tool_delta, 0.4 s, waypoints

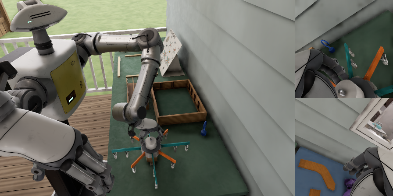R -140 305 196, 0 100 0, 99 0 -17, 104, tips 9 -10 133, 25 112 135, 7 113 135, -11 113 131. L -12 730 641, -1 100 0, -94 -1 -34, 61, tips 12 -12 134, 26 -89 135, 7 -89 135, -11 -44 70. Base. Camera 852, -2 59 80, 100 4 0

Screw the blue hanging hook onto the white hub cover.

R500500500500500500500 L499497465t500500500i500500500m500501500r500500501 B500500500
